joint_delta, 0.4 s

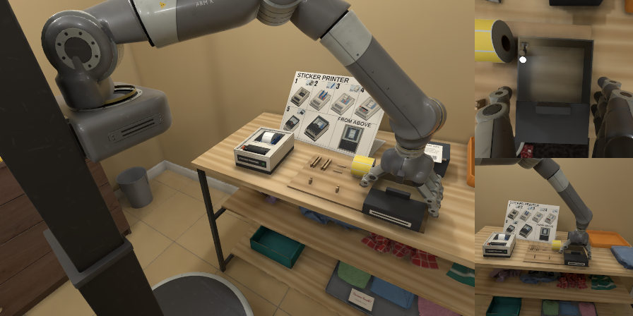R joints 33 77 -27 68 54 49 -18, 585 -490 52, 30 2 -95, 8 -100 0, 152, tips 0 -93 176, 30 90 178, 0 90 178, -30 91 178. Torso joints 923. Base. Camera -122 -580 572, 59 62 -52, 67 -73 -11

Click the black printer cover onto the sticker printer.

R503501505502508492494500t500505500i500496500m500496500r500496500 B500500500
